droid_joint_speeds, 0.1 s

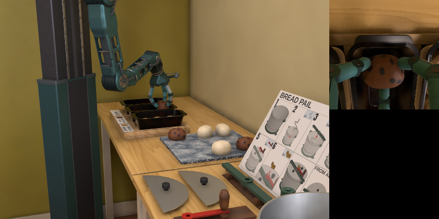R joints -88 5 107 8 -69 157, 98 404 97, 12 7 -99, 30 -95 -3, 50, tips 0 -34 152, 29 17 152, -28 16 152. Torso joints 745. Base. Camera 1064 -1164 529, -51 83 -24, 86 52 -1

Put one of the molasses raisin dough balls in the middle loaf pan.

[-0.04, -0.01, -0.30, -0.01, 0.30, -0.01, 0.76, 0.000, 0.000, 0.000, 0.000, 0.000, 0.000, 0.000, 0.000, 0.000, 0.000, 0.000, 0.000, 0.00]
